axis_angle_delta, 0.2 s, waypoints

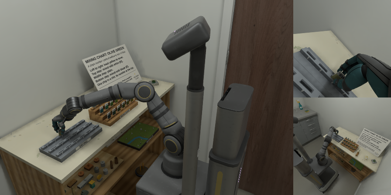R 601 197 856, 11 0 -99, 99 0 11, 16, tips 13 25 104, 18 54 105, 4 54 105. Base. Camera -280 794 1535, 47 -75 -46, -86 -51 -3

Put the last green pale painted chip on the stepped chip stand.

position: 0.0 0.0 -0.2; gripper: 1.6; thumb: 0.0 0.0 0.0; index: 0.0 -0.2 0.0; middle: 0.0 -0.1 0.0
